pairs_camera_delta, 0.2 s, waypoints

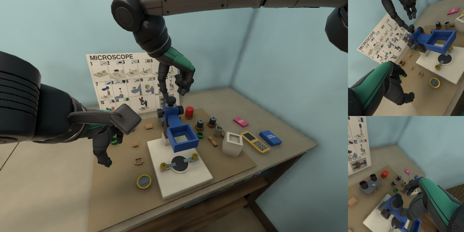R 0 -73 402, -5 80 60, 85 -29 45, 40, tips 15 19 124, 25 73 125, 6 74 125, -10 40 61, -22 39 56. L -143 79 313, -6 79 60, -6 60 -80, 32, tips 15 -15 124, 15 -79 125, 6 -44 74, -10 -40 66, -21 -39 59. Base. Head -14 26. Camera 439, 5 -79 -61

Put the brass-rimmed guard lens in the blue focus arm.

R: position x=+30 y=-15 z=-8 rotation rx=+0.7 ry=-11.1 rz=-8.5 grip=-1 thumb thumb_x=+0 thumb_y=+1 thumb_z=+1 index index_x=-1 index_y=+0 index_z=+0 middle middle_x=+0 middle_y=+0 middle_z=+1 ring ring_x=+0 ring_y=+0 ring_z=+4 little little_x=+1 little_y=+0 little_z=+3 | L: position x=+29 y=+42 z=+34 rotation rx=+0.5 ry=-9.1 rz=-7.0 grip=+5 thumb thumb_x=-1 thumb_y=+4 thumb_z=+0 index index_x=-1 index_y=-3 index_z=+0 middle middle_x=+0 middle_y=+0 middle_z=+0 ring ring_x=+0 ring_y=+0 ring_z=+1 little little_x=+0 little_y=+0 little_z=+0 | base forward=+0 left=+0 turn_left=+0.0 | head pan=+0.1 tilt=+0.0
